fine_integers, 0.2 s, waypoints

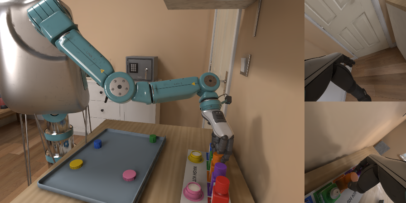R 488 -550 112, 0 0 -100, -26 -97 0, 15, tips 13 26 124, 18 68 126, 6 45 63. L 336 368 43, 0 0 -100, -100 0 0, 96, tips 15 12 123, 21 -106 124, 4 -106 125. Base. Camera 111 -915 419, 37 89 -28, 93 -38 2
48775,-54957,11157,-31153,4042,-45,1542,1259,2602,12416,1799,6787,12564,608,4502,6322,33569,36845,4338,-22214,22212,9,9600,1517,1195,12311,2120,-10564,12425,412,-10618,12530,0,0,0

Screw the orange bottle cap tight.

48764,-54953,11363,-31147,4094,-52,1669,1361,2461,12414,1797,6930,12563,609,4504,6312,33563,36847,4363,-22214,22212,6,9600,1516,1195,12311,2121,-10562,12426,412,-10615,12531,5,-11,2
